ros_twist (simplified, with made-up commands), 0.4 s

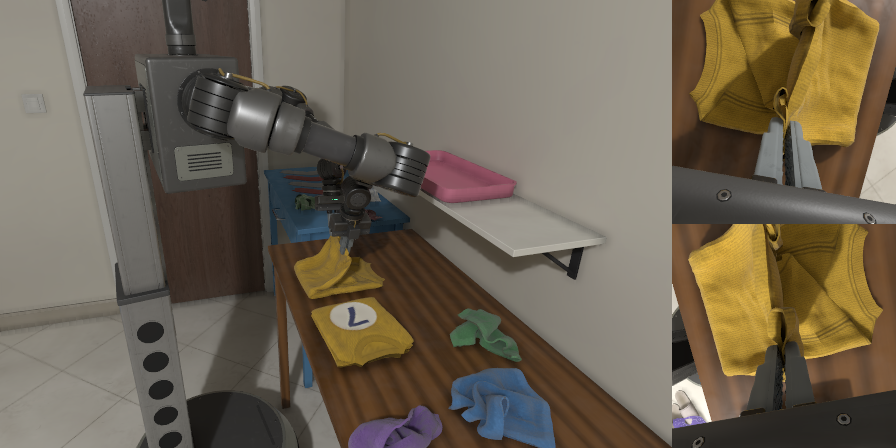R 441 -68 134, 1 30 -95, 99 -16 -4, 5. L 468 63 134, -9 -29 -95, -99 17 4, 5. Base. Camera -107 -1109 699, 41 83 -38, 90 -44 1

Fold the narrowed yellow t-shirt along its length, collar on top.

right_twist: {linear: {x: 0.060, y: -0.012, z: -0.054}, angular: {x: 0.00, y: 0.06, z: 0.00}}
right_gripper: {position: 0.004}
left_twist: {linear: {x: 0.067, y: -0.013, z: -0.054}, angular: {x: 0.03, y: 0.06, z: 0.00}}
left_gripper: {position: 0.003}
cmd_vel: {linear: {x: 0.000, y: 0.000}, angular: {z: 0.000}}
